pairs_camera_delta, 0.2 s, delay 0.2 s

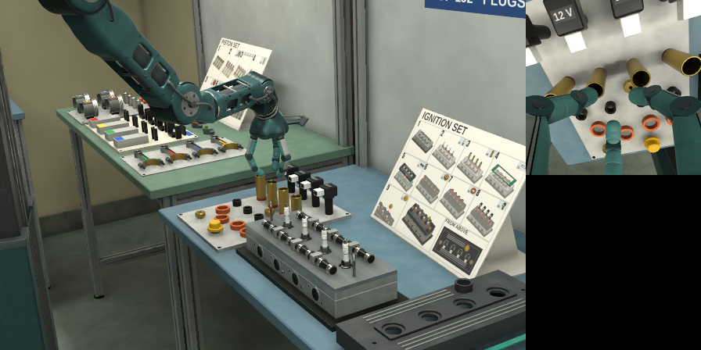R 23 -14 1890, 7 94 33, -31 33 -89, 40, tips 0 -29 152, 25 14 152, -25 14 152. Base. Camera 715, -6 -94 -33

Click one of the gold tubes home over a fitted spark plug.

position x=+2 y=+1 z=+3 rotation rx=-0.2 ry=-0.1 rz=+0.2 grip=+1 thumb thumb_x=+0 thumb_y=+0 thumb_z=+0 index index_x=+0 index_y=+0 index_z=+0 middle middle_x=+0 middle_y=+0 middle_z=+0 | base forward=+48 left=+4 turn_left=+9.1
